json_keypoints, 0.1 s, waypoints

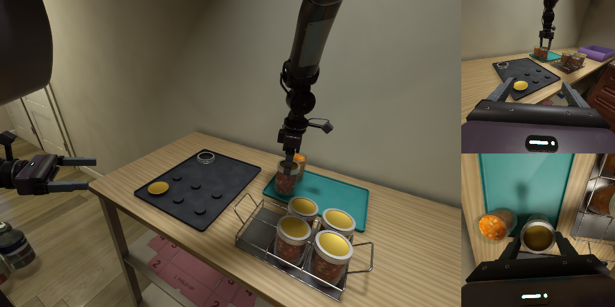R 264 -632 109, 0 0 -100, -85 52 0, 70. L 248 -62 155, 12 -98 -18, -99 -12 0, 100. Base. Camera -285 -307 476, 85 -20 -48, -22 -98 3
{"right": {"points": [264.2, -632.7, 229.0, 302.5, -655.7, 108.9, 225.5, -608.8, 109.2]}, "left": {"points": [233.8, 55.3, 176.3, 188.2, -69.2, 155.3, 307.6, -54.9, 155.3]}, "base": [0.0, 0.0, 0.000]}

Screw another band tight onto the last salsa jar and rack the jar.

{"right": {"points": [264.7, -632.9, 224.1, 280.0, -671.2, 103.9, 249.2, -593.3, 104.3]}, "left": {"points": [234.9, 55.5, 176.3, 188.8, -68.8, 155.1, 308.2, -55.0, 155.3]}}
